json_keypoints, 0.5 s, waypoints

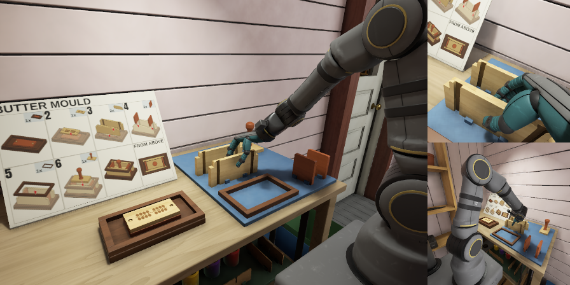R 485 32 73, 1 47 -88, 100 -1 0, 27, tips 13 19 105, 18 59 105, 3 59 105. Base. Camera -24 450 382, 78 -52 -35, -56 -83 0
{"arm": {"points": [483.8, -23.6, 178.8, 461.2, 32.6, 72.6, 508.2, 32.3, 72.8], "thumb": [12.9, 19.3, 104.5], "index": [17.7, 59.2, 105.1], "middle": [3.4, 58.7, 105.0]}, "base": [0.0, 0.0, 0.000]}

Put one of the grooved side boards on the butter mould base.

{"arm": {"points": [483.7, -23.6, 172.8, 465.0, 32.6, 66.6, 504.3, 32.3, 66.8], "thumb": [12.9, 24.3, 104.5], "index": [17.8, 55.2, 105.1], "middle": [3.4, 54.7, 105.0]}, "base": [0.1, -0.1, 0.000]}
